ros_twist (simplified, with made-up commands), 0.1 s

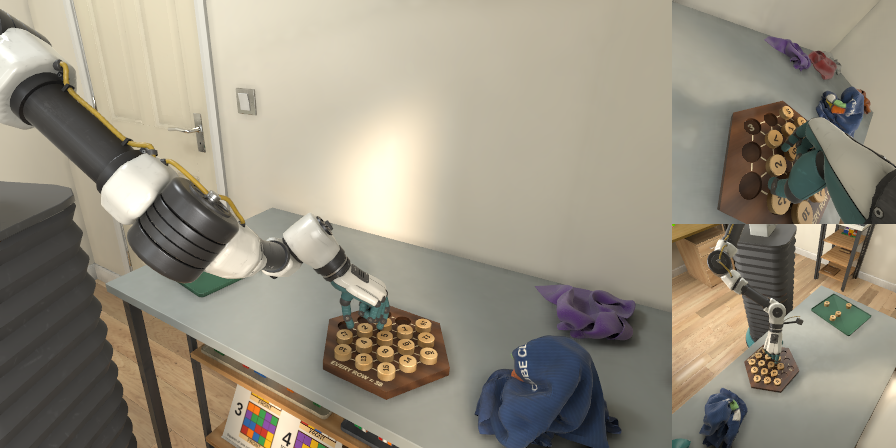R 241 -629 823, 0 0 -100, 13 -99 0, 29, tips 15 16 125, 15 75 126, 7 45 65, -10 41 58, -22 41 52. Base. Camera -492 -715 1359, 90 18 -40, 19 -98 -1

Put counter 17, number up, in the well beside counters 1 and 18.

twist: {linear: {x: 0.009, y: 0.004, z: 0.064}, angular: {x: 0.00, y: 0.00, z: 0.00}}
gripper: {position: 0.029}
thumb: {thumb_x: 0.000, thumb_y: 0.000, thumb_z: 0.000}
index: {index_x: 0.000, index_y: 0.000, index_z: 0.000}
middle: {middle_x: 0.000, middle_y: 0.004, middle_z: 0.033}
ring: {ring_x: 0.001, ring_y: -0.011, ring_z: -0.006}
little: {little_x: 0.011, little_y: -0.019, little_z: 0.013}
cmd_vel: {linear: {x: 0.000, y: 0.000}, angular: {z: 0.00}}
